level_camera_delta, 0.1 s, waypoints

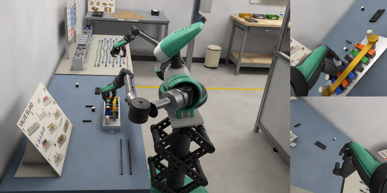R -143 673 1978, 0 100 -2, -100 0 -9, 16, tips 17 25 106, 17 68 108, 7 44 74, -10 40 66, -21 39 59. L -162 794 1542, -2 100 2, 97 2 -25, 5, tips 16 -33 124, 16 -59 125, 7 -45 62, -10 -43 56, -22 -41 51. Base. Camera 897, 3 44 90, 100 -7 0

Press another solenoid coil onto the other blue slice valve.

R500500500500500500501t500500500m500500500r500500499l500500500 L500501500500500499495t500498499i500502499m500500500r500500500l501501501 B500500500
